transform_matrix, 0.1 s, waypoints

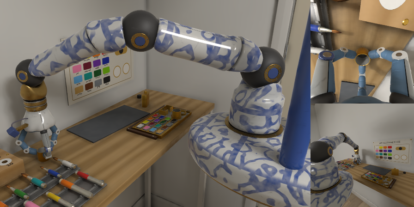R 588 328 20, 0 0 -100, 94 -34 0, 32, tips 0 -24 133, 21 12 133, -21 12 133. Base. Camera -77 761 474, 49 -79 -37, -85 -53 1
matrix: 0.338 0.941 0.000 0.588 0.941 -0.338 0.003 0.328 0.002 -0.001 -1.000 0.020; gripper: 0.032; thumb: 0.000 -0.024 0.133; index: 0.021 0.012 0.133; middle: -0.021 0.012 0.133
base: 0.000 0.000 0.000

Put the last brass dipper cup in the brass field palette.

matrix: 0.334 0.943 -0.003 0.588 0.943 -0.334 0.002 0.328 0.001 -0.004 -1.000 0.030; gripper: 0.018; thumb: 0.000 -0.023 0.131; index: 0.017 0.010 0.130; middle: -0.017 0.010 0.130
